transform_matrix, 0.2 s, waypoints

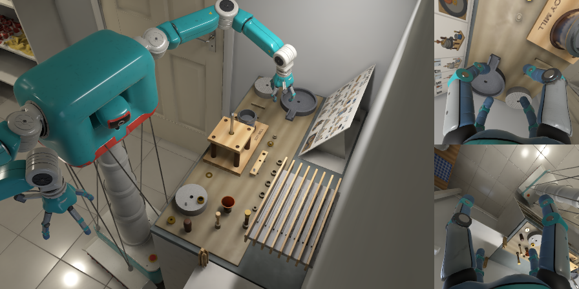R 328 -360 373, 0 0 -100, 0 100 0, 126, tips 0 -73 123, 72 0 123, 0 72 123, -72 0 123. L 428 612 174, 2 14 -99, -17 -98 -14, 75, tips 0 44 123, 44 0 123, 0 -44 123, -44 0 123. Base. Camera 952 -543 1279, -39 52 -76, 79 61 1
right matrix: -1.000 -0.001 -0.003 0.328 -0.001 1.000 0.002 -0.360 0.003 0.002 -1.000 0.373; gripper: 0.126; thumb: 0.000 -0.073 0.123; index: 0.072 0.000 0.123; middle: 0.000 0.072 0.123; ring: -0.072 0.000 0.123
left matrix: 0.986 -0.168 0.018 0.428 -0.169 -0.976 0.139 0.612 -0.005 -0.140 -0.990 0.174; gripper: 0.075; thumb: 0.000 0.044 0.123; index: 0.044 0.000 0.123; middle: 0.000 -0.044 0.123; ring: -0.044 0.000 0.123
base: 0.000 0.000 0.000

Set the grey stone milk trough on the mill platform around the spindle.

right matrix: -1.000 0.000 -0.001 0.328 0.000 1.000 0.000 -0.360 0.001 0.000 -1.000 0.372
left matrix: 0.991 0.135 -0.021 0.438 0.137 -0.975 0.174 0.667 0.003 -0.175 -0.985 0.103
